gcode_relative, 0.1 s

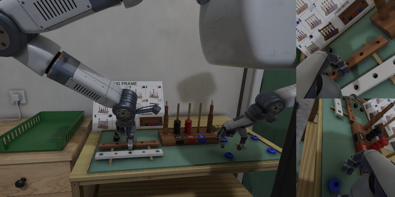R 290 -125 63, 0 0 -100, 49 87 0, 45, tips 15 16 124, 23 77 125, 6 77 125, -10 41 66, -21 40 60. L 328 287 77, 0 0 -100, -100 0 0, 46, tips 15 -16 124, 24 -77 125, 7 -77 125, -10 -40 66, -22 -39 60. Base. Camera -254 295 411, 96 -13 -25, -13 -99 2

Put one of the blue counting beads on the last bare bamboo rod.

T1 G91 G1 X0.1 Y0.2 Z-10.0 A0.0 B0.0 C0.0 S39.9
T1 M100 (thumb) 1.0 4.0 0.0
T1 M100 (index) 0.1 -3.6 0.1
T1 M100 (middle) 0.0 -3.2 0.0
T1 M100 (ring) 0.0 0.0 -1.0
T2 G91 G1 X0.0 Y0.0 Z0.0 A0.0 B0.0 C0.0 S46.1
